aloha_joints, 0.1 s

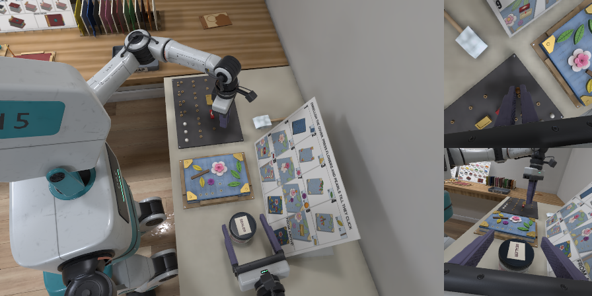R joints 81 76 -88 101 -20 61 -87, 438 -186 96, 7 95 -31, 100 -7 0, 105. L joints 105 34 -93 83 -79 97 9, 518 184 74, 1 0 -100, -66 -75 -1, 11. Torso joints 207. Base. Camera 284 -343 898, 20 45 -87, 94 -35 3
[1.830, 0.593, -1.615, 1.456, -1.376, 1.694, 0.154, 0.08, 1.408, 1.334, -1.532, 1.763, -0.356, 1.056, -1.522, 0.82, 0.207, 0.000, 0.000, 0.000]

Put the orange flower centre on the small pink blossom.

[1.842, 0.512, -1.611, 1.530, -1.339, 1.672, 0.309, 0.07, 1.409, 1.335, -1.532, 1.764, -0.356, 1.056, -1.520, 0.82, 0.207, 0.000, 0.000, 0.000]
